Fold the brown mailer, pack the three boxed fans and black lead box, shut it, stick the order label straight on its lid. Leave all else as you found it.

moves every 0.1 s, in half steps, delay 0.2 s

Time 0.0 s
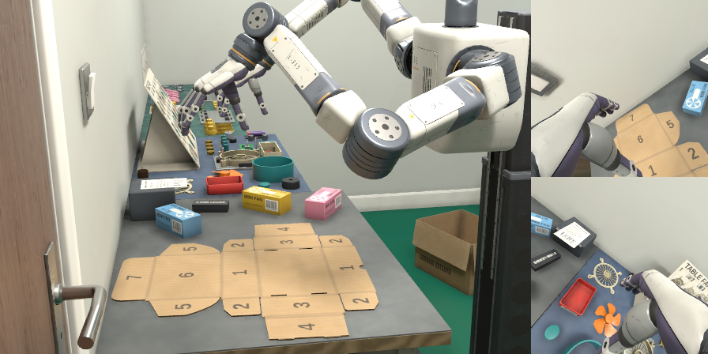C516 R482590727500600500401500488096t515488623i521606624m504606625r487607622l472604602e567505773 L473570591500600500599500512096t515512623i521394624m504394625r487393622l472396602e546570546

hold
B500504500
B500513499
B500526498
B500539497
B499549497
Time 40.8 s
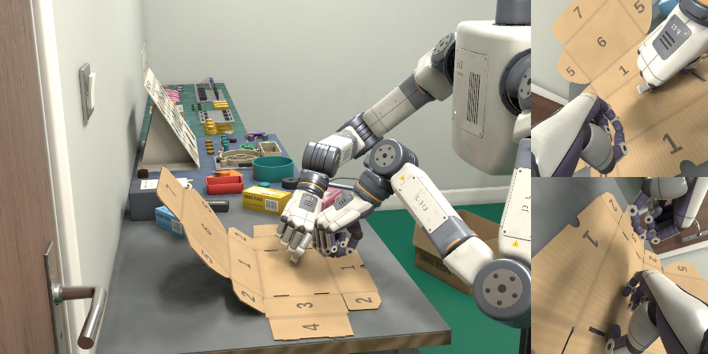C516 R511642592462593502492499400031t515515608i516578608m506543574r490540566l479539560e558600691 L530630561499600499600501509000t517461606i519449608m507456568r490459561l479460555e589616496

Le443434452
Ri501499501 Le445432458
Le447430467
Le447426471
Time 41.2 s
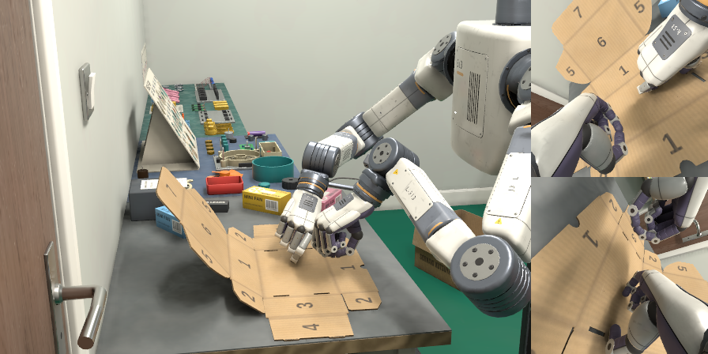C516 R511642592462593502492499400031t515515608i516579608m506543574r490540566l479539560e558601691 L530631561499600499600501509000t517461606i519449608m507456568r490459561l479460555e578603486

Ri500499501 Le449426477
Le450424483
Le452424489
Le468446493
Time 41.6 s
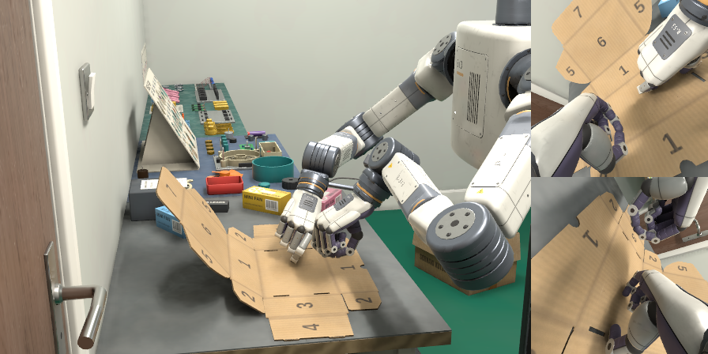C516 R511642592462593502492499400031t515515608i516579608m506543574r490540566l479539560e558600691 L530631561499600499600501509000t517461606i519449608m507456568r490459561l479460555e567588481

hold
hold
Rt503502502
hold
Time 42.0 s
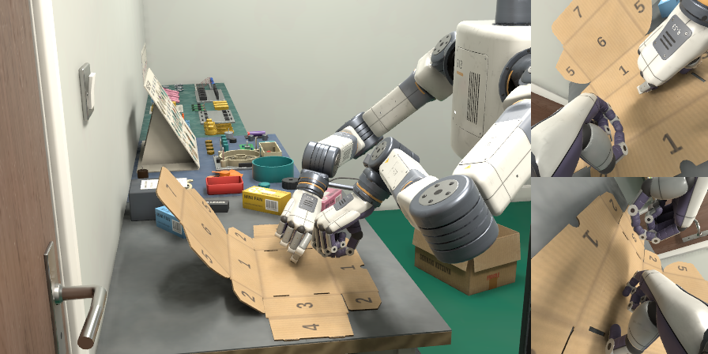C516 R511642592462593502492499400031t515515608i516579608m506543574r490540566l479539560e558600691 L530630561500600500600500508000t517461606i519449608m507456568r490459561l479460555e563581480

hold
Le506512500
Le520534503
Ri500499500 Le532552505
Le538560509
Le540560513
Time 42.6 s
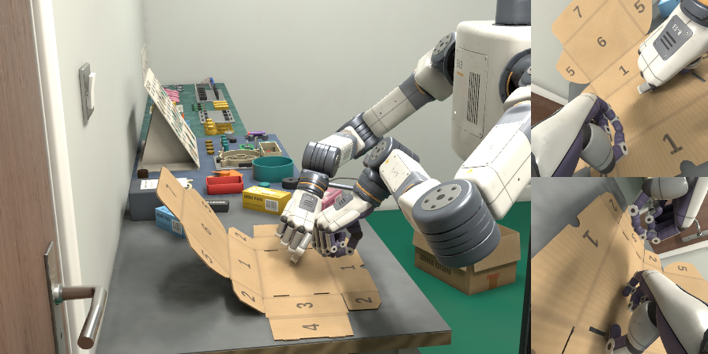C516 R511642592462593502492499400031t515515608i516579608m506543574r490540566l479539560e558600691 L530630561500600500600500508000t517461606i519449608m507456568r490459561l479460555e567587481

Le542560517
Le541558521
R500524504 Le541558523
Ri501498501 Le539550523
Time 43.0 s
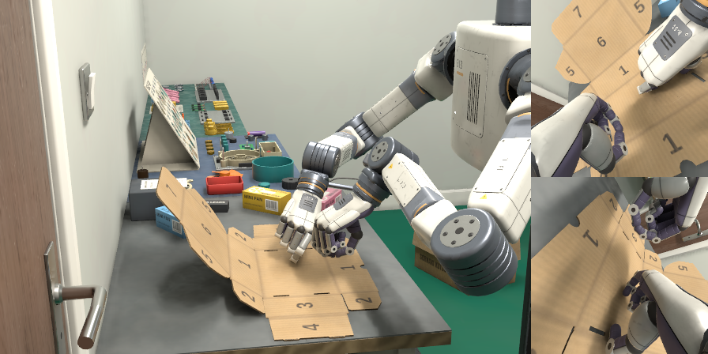C516 R511642592462593502492499400031t515515607i516579608m506543574r490540566l479539560e558600691 L530630561500600500600500508000t517461606i519449608m507456568r490459561l479460555e575599484

Rt504501502
hold
hold
Ri500498502 L504504502500504502500i500501499
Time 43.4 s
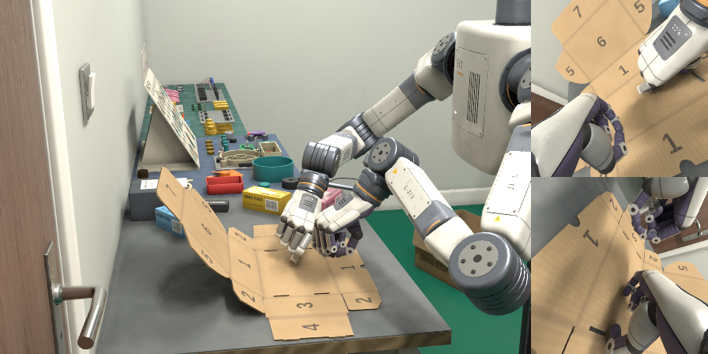C516 R511642592462593502492499400031t515515607i516579608m506543574r490540566l479539560e558600691 L530630561500600500600500508000t517461606i519449608m507456568r490459561l479460555e580605487

L512506504502510502500t500501499i500498499m500500502r500500501l500500501
L516508506502514504500t500505500i499492500m500499503r500501503l500501503
L516508506500514504500i499492500m500499504r500502503l500501504
L514510506500514504500t500509501i498489501m500500502r500501503
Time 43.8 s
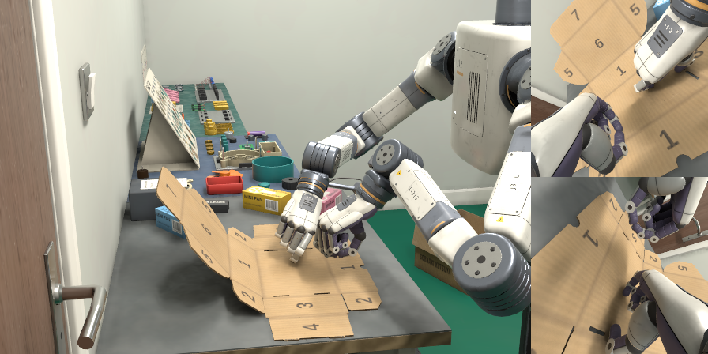C516 R511642592462593502492499400031t515515607i516579608m506543574r490540566l479539560e558600691 L533631562497600500600503501000t517463606i519444607m507456570r490460563l479461557e582605485

L514510504502514504500t500506500i499494500m500500502
L516510504502514504500t500508501i499492500m500500502
L516508504500514504500t500506500i499494500r500499501
L516508506500514502500t500506501i499494500m500501501
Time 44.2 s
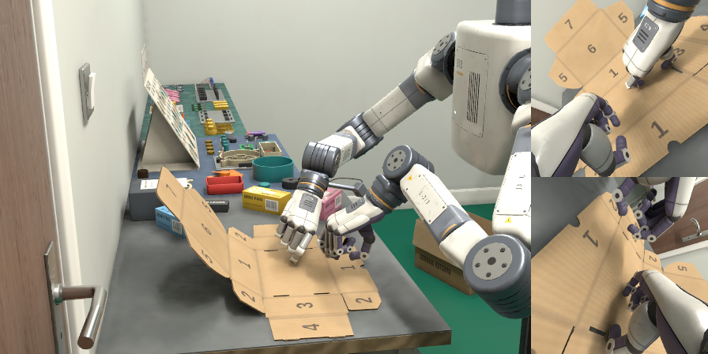C516 R511642592462593502492499400031t515515607i516579608m506543574r490540566l479539560e558600691 L537633564494600501599506491012t517472607i517434608m507456573r490460565l479461559e585604482

L514508506502514502500t499505500i499495500
L514510504502514504500t499505500i499496500
L514510504500514504500t499505500i499495500
L516508506500514504500t500505500i500496500
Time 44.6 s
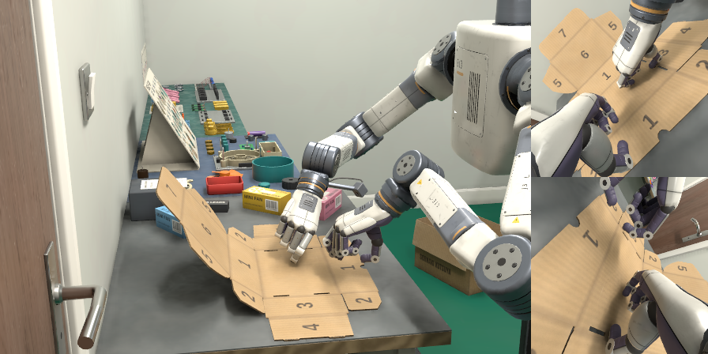C516 R511642592462593502492499400031t515515607i516579608m506543574r490540566l479539560e558600691 L540634565492600502598509481021t516478607i517428608m507457574r491460566l479461559e588603479

L514508506502514504500t500505500i500495499
L514514504502512504500t500504501i500496500
L512520504500510502500
L506534502500508502500
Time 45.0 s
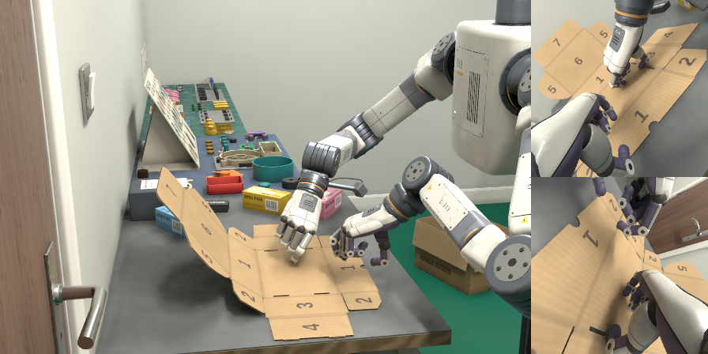C516 R511642592462593502492499400031t515515607i516579608m506543574r490540566l479539560e558600691 L543636566489599504596512473029t516483607i516423607m507457574r491460566l479461559e592602477

L498546500
L492536500
Ri501498501 L482514500
Rt504501502 L476508497
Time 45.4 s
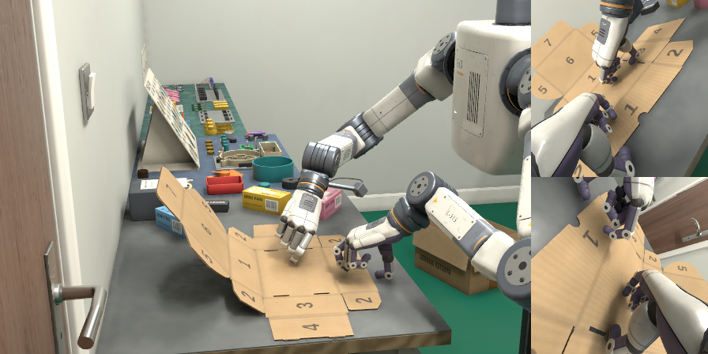C516 R511642592462592502492499400031t515515607i516579608m506543574r490540566l479539560e558600691 L544642566488599504595513470030t516484607i516422608m507457574r491460566l479461559e595603476

L474508497
L482508498t499501500
hold
L488504498t497499500
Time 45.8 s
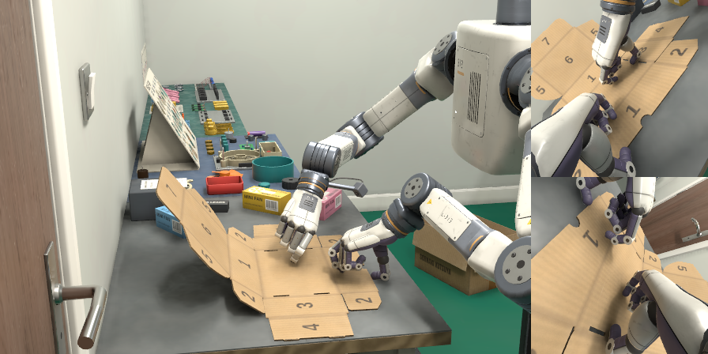C516 R511642592462592502492499400031t515515608i516579608m506543574r490540566l479539560e558600691 L542642566489599504595512470033t518487608i516422608m507457574r491460566l479461559e593602476

L490498498t497498500
L492484498t497497500
L492472500
L492476500t496496499
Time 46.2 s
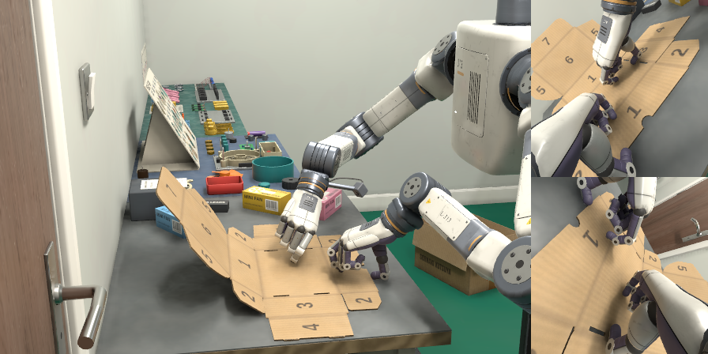C516 R511642592462593502492499400031t515515607i516579608m506543574r490540566l479539560e558600691 L542640566489599504595512470033t517487609i516422608m507457574r491460566l479461559e593602476

hold
L496498500t500500499
hold
Lt502501500
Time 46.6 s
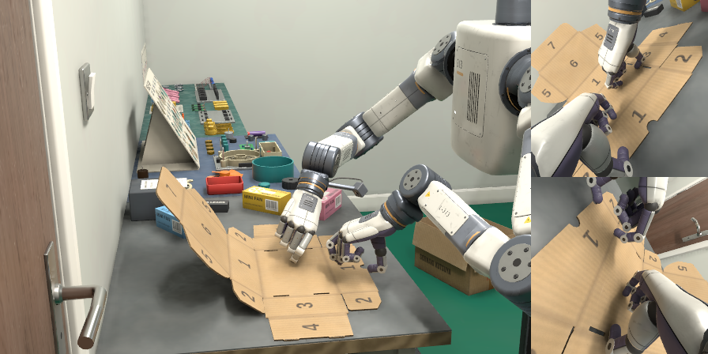C516 R511642592462593502492499400031t515515608i516579608m506543574r490540566l479539560e558600691 L541638566488599504595513470030t515484607i516422608m507457574r491460566l479461559e592602476

hold
L500502500
L510510500e504500498
L520520503e510504498
L516528502
L506528500
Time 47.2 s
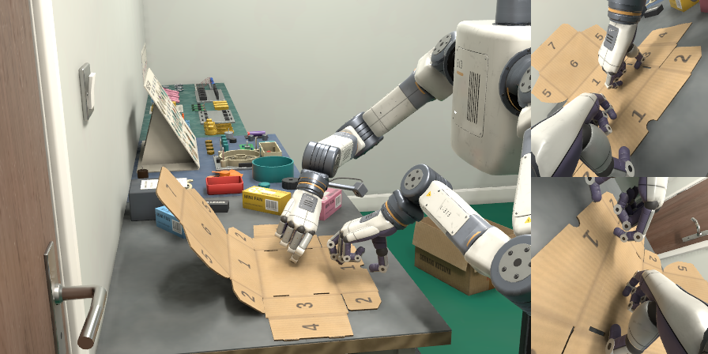C516 R511642592462593502492499400031t515515607i516579608m506543574r490540566l479539560e558600691 L542639566488599504595513470030t516485607i516422608m507457574r491460566l479461559e593602476

L498520498
hold
hold
Ri501498500 Lt500501501
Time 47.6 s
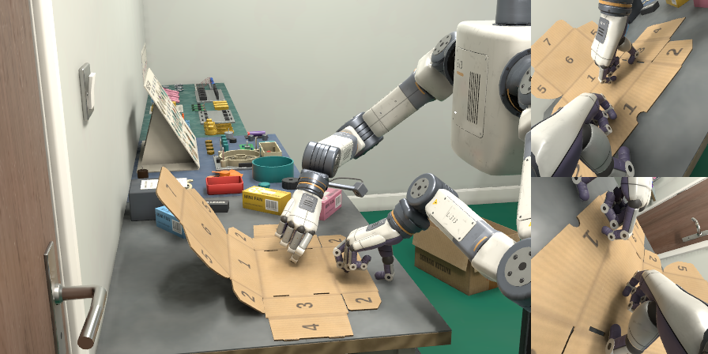C516 R511642592462592502492499400031t515515608i516579608m506543574r490540566l479539560e558600691 L544642566488599504595513470030t516484607i516422608m507457574r491460566l479461559e595603476

hold
L494508500t500502501
Rt504500503 L488508500500500498500
L484508498
Ri501498501 L480508497500498498500
L484508498
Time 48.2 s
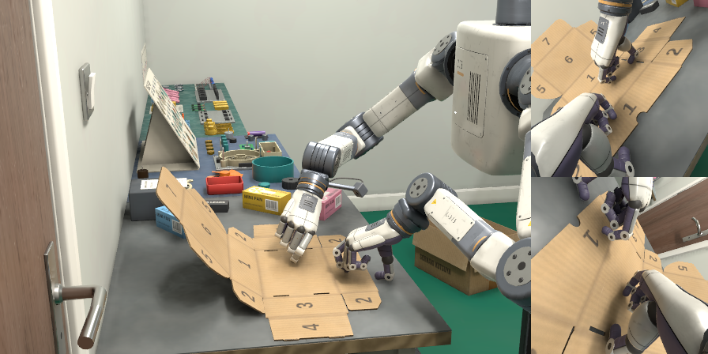C516 R511642592462592502492499400031t515515607i516579608m506543574r490540566l479539560e558601691 L543642566489599504595511470032t516486608i516422608m507457574r491460566l479461559e593603476

L488508498
hold
hold
Lt499500501
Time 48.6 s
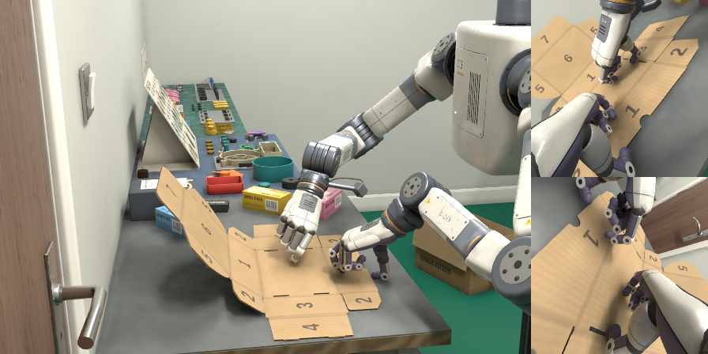C516 R511642592462592502492499400031t515515607i516579608m506543574r490540566l479539560e558601691 L542642566490599504595511471032t516486608i516422608m507457574r491460566l479461559e593603476

hold
L490508498t499499501
L488508498
L488508498
Ri501498501
Lt498498500
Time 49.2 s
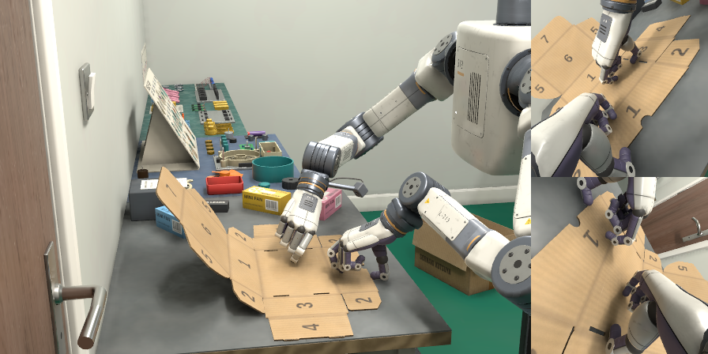C516 R511642592462592502492499400031t514515608i516579608m506543574r490540566l479539560e558601691 L542642566490599504595510471032t517486608i516422608m507457574r491460566l479461559e592603477

Rt504499502
Lt497498500
L490506498
L490500498
L490494498t497497500
L490488498
L490482498
L488478498498502500500
L488480498
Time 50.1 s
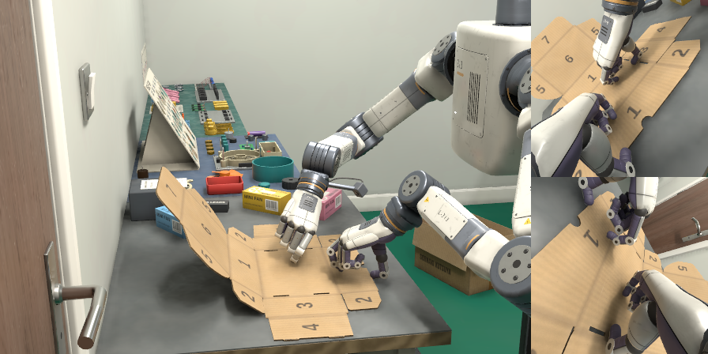C516 R511642592462593502492499400031t515515607i516579608m506543574r490540566l479539560e558601691 L541641566490599504595511471032t516486609i516422608m507457574r491460566l479461559e592602476

Lt496496498
hold
Lt496495497
Ri500498502
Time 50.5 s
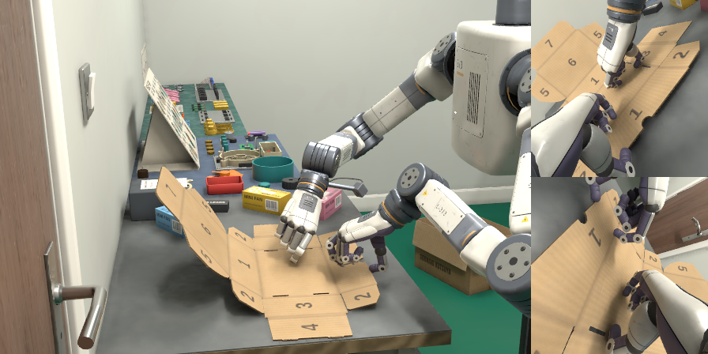C516 R511642592462593502492499400031t515515607i516579608m506543574r490540566l479539560e558601691 L541638566490599503595510470032t516486609i516422608m507457574r491460566l479461559e591602477

hold
L488490498
R500526506 L480476497
L472464495
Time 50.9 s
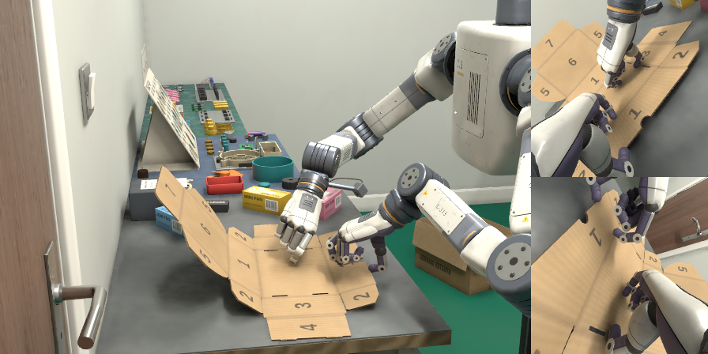C516 R511642592462592502492499400031t515515608i516579609m506543574r490540566l479539560e558601691 L541638566490599503595510470031t515485608i516422608m507457574r491460566l479461559e590602476

Rt503499503i501499501 L464456497502502502500t498497497
L454458493502494504500e470484501
Ri501499500 L444460490502478506500e466496515
L444474488500470504500t500498499i500502499e467506525
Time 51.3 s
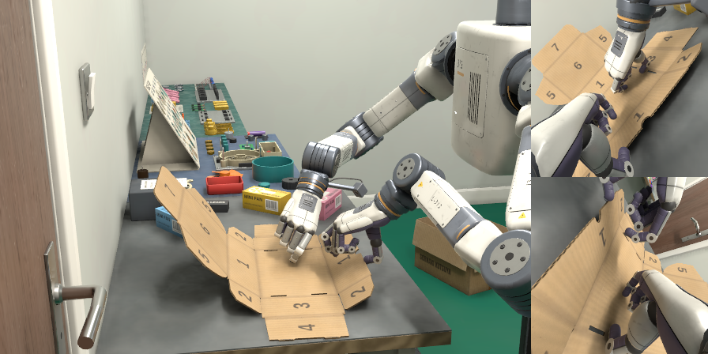C516 R511642592462592502492499400031t515515608i516579609m506543574r490540566l479539560e558601691 L537631565489599504595511470030t515484607i516422608m507457574r491460566l479461559e586599476

L454490489498474500500t501495500i500506499m500500498r500500498l500500499
Rt503498502 L466502487498480496500t502491499i501510497m500500497r500500497l501500497
L474512489500482496500t501484497i502514495m500500497
L480516489500484494500t501487498i502509497m500500497r499500497l501499497
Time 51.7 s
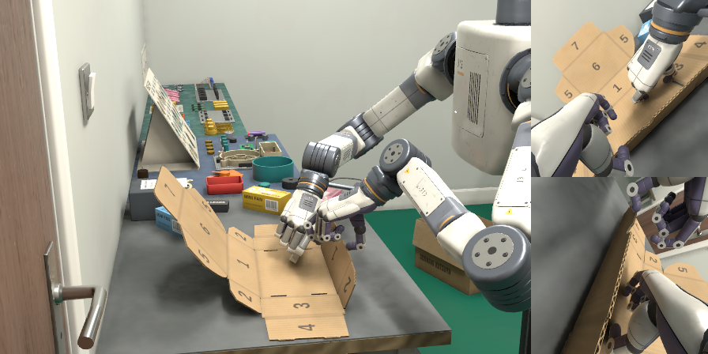C516 R511642592462592502492499400030t515516608i516579608m506543574r490540566l479539560e558600691 L529626563487599502598513487027t516483607i516425607m507457573r491460565l478461559e581600481

Rt502498503 L488512494498486494500t501486496i501509498m500500497r499500497l500500498
Rt502498503 L492508496498488494500t501490497m500500497l500500498
L496508498500490494500t501491497i501505499m500500497r500500497l500500498
L498508498500492492500t501491497i501506499m500500497l500499498
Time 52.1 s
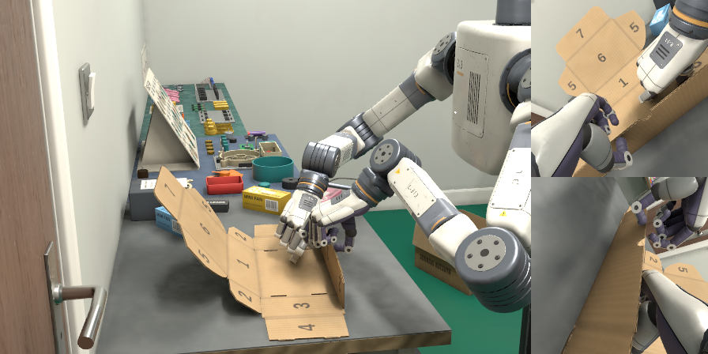C516 R511642592462592502492499400031t515516607i516579608m506543574r490540566l479539560e558601691 L527628562491600501600509497007t518469604i519438603m507457569r490460561l479460555e580602483

Rt502497503 L500510496500492492500m500500497r500499497l500499498
L500510498500492494500t500496499i500502500m500500497l500499498
L502508498498494494500t500500501i500499501m500500497r500499497l500499498
L502508498498496494500t500498500i500502500m500499498r500499498l500499498
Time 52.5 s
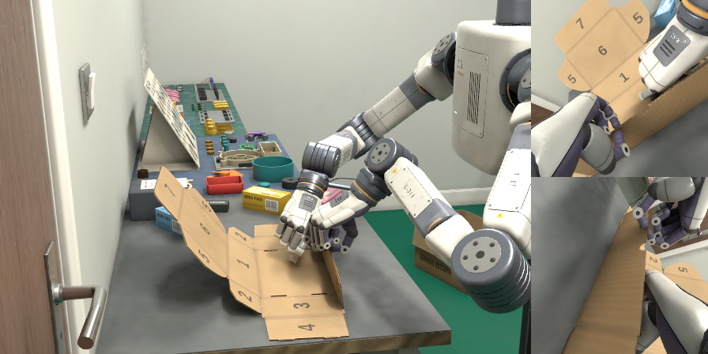C516 R511642592462592502491499400030t515516607i516579608m506543574r490540566l479539560e558601691 L528629561496600501600504504000t519461601i519444602m507457565r490459558l478459552e579603485

L502508498t500498500i500504499
L502506498500496496500t501495498i501504498m500498500r500498499
L502506500500496496500t501491496i502510496
L500506500t501486494i502511496
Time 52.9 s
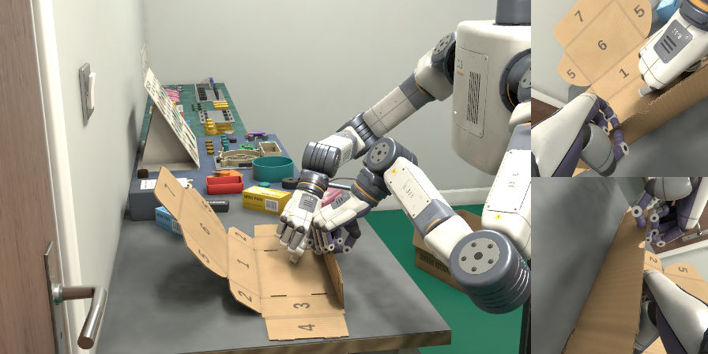C516 R511642592462592502491499400031t515516607i516579608m506543574r490540566l479539560e558601691 L529630561498600500600502505000t518461602i519445603m507456562r490458556l478458551e579604486

hold
Lt501484493i502512495
Rt502496503 Lt502484492
hold
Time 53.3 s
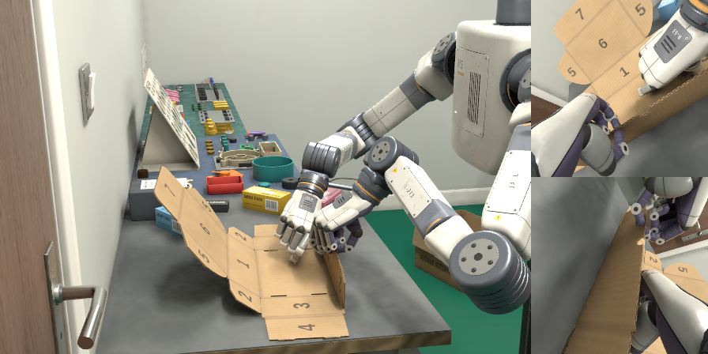C516 R511642592462592502491499400030t515516607i516579608m506543574r490540566l479539560e558601691 L530629561499600500600501507000t518461603i519446604m507455563r490457555l478458550e579604486

Ri501499502 Li502512493
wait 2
L496514498
L496516498
hold
Ri501500501
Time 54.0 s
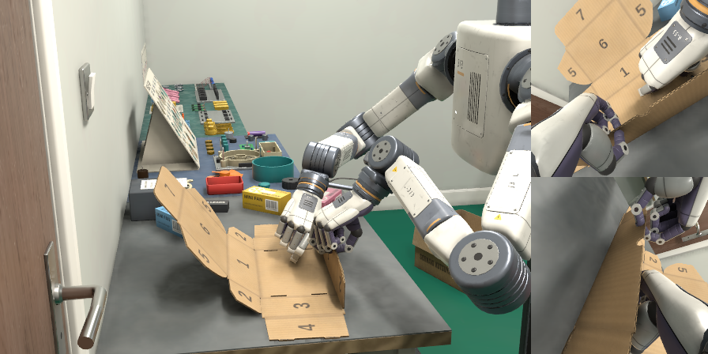C516 R511642592462592502492499400031t514515608i516578608m506543574r490540566l479539560e558601691 L530629561498600500600502507000t518461604i520446605m507454563r490457555l478458550e579604486

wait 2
R499484526504500492500t502494504i500502503
R505466554504502484500t502491506i500505507 L496518498
R504454570505502476500t500494504i499505506
R512458572507504468500t499498504i499505506 L500518500
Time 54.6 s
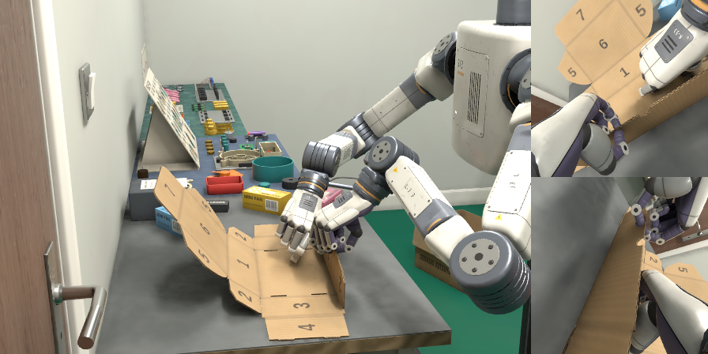C516 R512640595465594504491501400035t516512611i516580611m506543574r490540566l479539560e557597695 L529629561498600501600501507000t518461604i520446605m507454563r490457555l478458550e579604486

R512454570507504464500t499501504
R514454570507504464500t500501504i500503505
R520456571507504466500t500499505i500502504
R528454571505504470500t500497505i500502505
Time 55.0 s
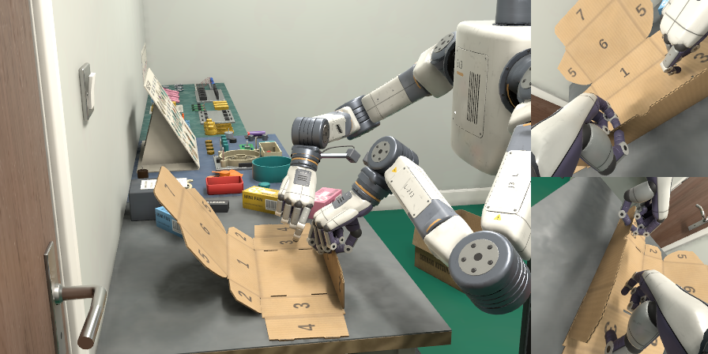C516 R516630612489599509489508401042t515508617i515587619m506543574r490540566l479539560e558587704 L529629561498600501600502507000t518461604i520446604m507454563r490457555l478458550e579604486

R540454567502502482500t500495506i500503505
R554460562502500492500t499498504
R571492544t501499502
R571522524t502499501
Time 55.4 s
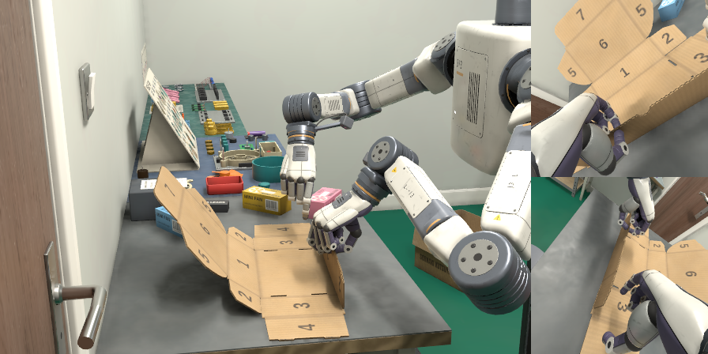C516 R523621624502599511489511401048t515504623i515591625m506544574r490540566l479539560e564578714 L529629561498600501600502507000t518461604i520446604m507454563r490457555l478458550e579604486

R534540503
R484540490t499499500
R438528482
R417512474
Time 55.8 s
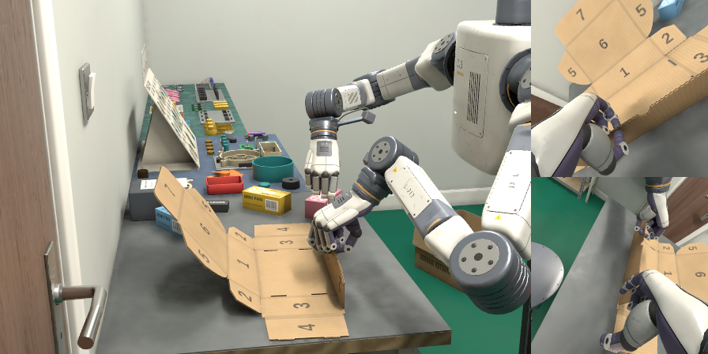C516 R534625628502599512489512401050t517503625i515591626m506544574r490540566l479539560e570578717 L530629561498600500600502507000t518461604i520446604m507454563r490457555l478458550e579604486

R421502454
R440500432
R472500415
R502500410
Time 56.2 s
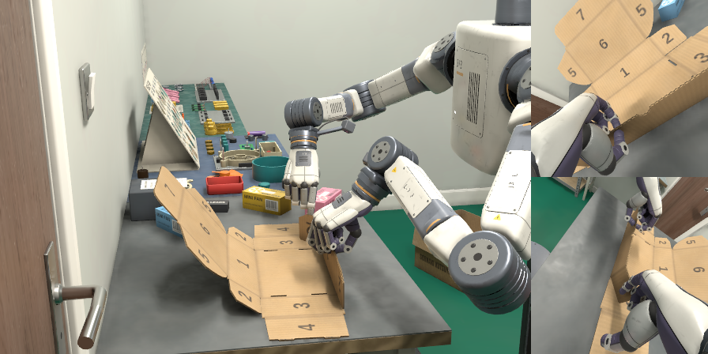C516 R518627619503599512489512401049t515503624i515589626m506543574r490540566l479539560e559584707 L529629561498600500600502507000t518461603i519445604m507454563r490457555l478458550e579604486

R534502421i500502499
R550502437e483516470
R537502463
hold
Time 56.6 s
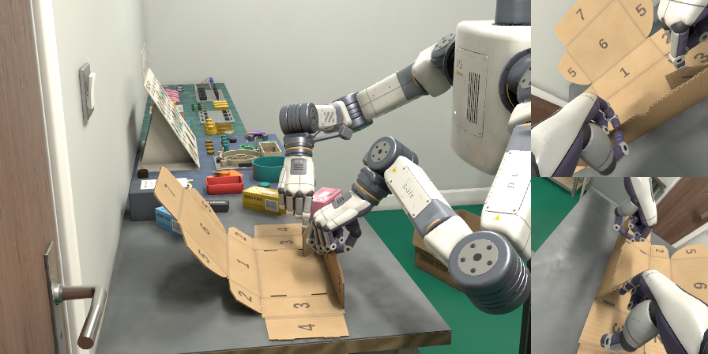C516 R523627603503599512489512401049t515503624i515590625m506544574r490540566l479539560e552589696 L529629561498600500600501507000t518461603i519445604m507454563r490457555l478458550e579604486

hold
hold
hold
hold
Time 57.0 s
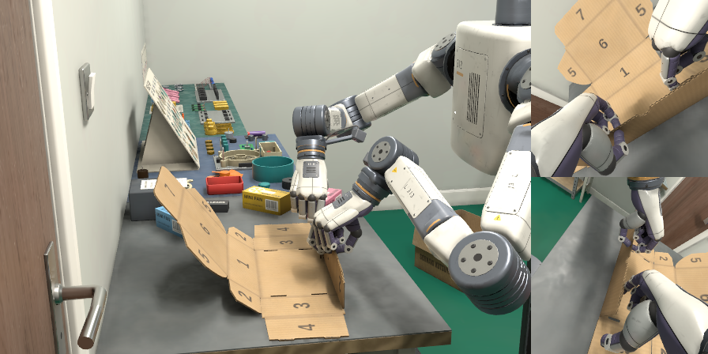C516 R525627601503599512489512401049t515503624i514591625m506544574r490540566l479539560e551589695 L530629561498600500600502507000t518461603i519446604m507454563r490457555l478458550e579604486

Ri501501501
R494502504
R469502519i502501501
R443502538500500500500
R434502558498502500500i501499500
R444504570496508502500
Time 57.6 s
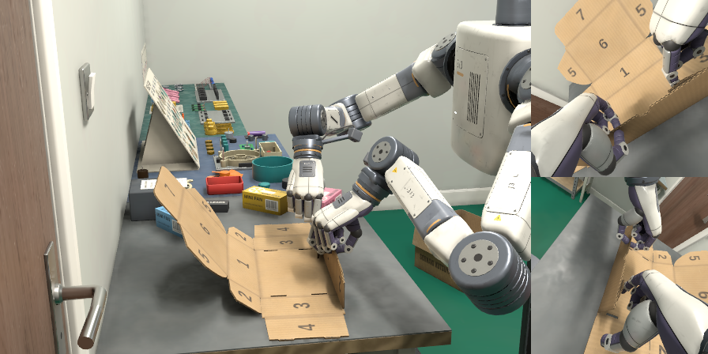C516 R520627605503599512489512401050t515503624i516592626m506544574r490540566l479539560e551588697 L530629561498600501600502507000t518461603i519445604m507454563r490457555l478458550e579604486

R460506581482530507500i499499499
R470508587468552511500
R472508585462564515500
R460510573466566513500
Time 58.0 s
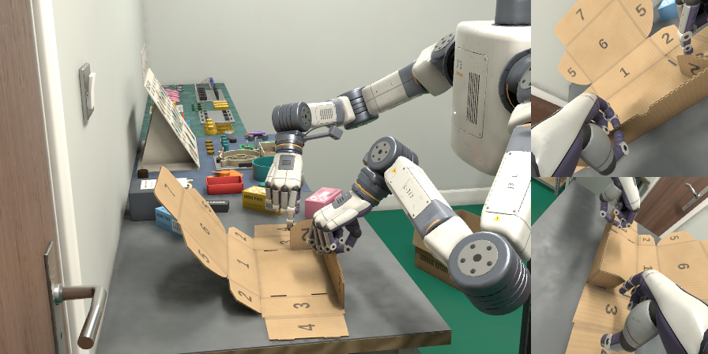C516 R511628620500600499470499405049t515503624i515591625m506544574r490540566l479539560e564584710 L529629561498600501600501507000t518461603i519445604m507454563r490457555l478458550e579604486

R429514540482560508500
R394518509498554498500
R370520488506554492500
R373520478508550490500 L498518498
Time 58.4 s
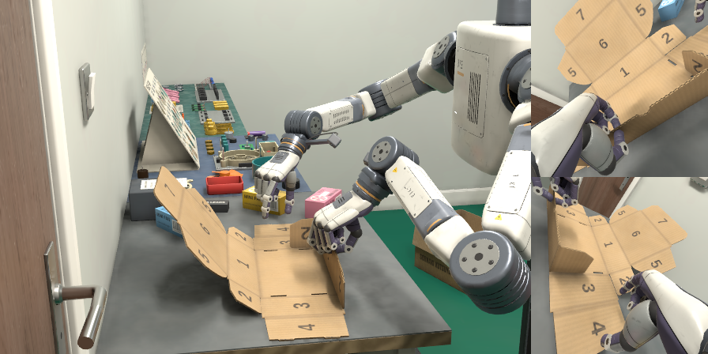C516 R498630629491599487433484427049t515503624i515591625m506543574r490540566l479539560e572585715 L530629561498600500600502507000t518461604i519445604m507454563r490457555l478458550e579604486

R417516458508532494500
R472510439
R531500453
R567490480502496500500
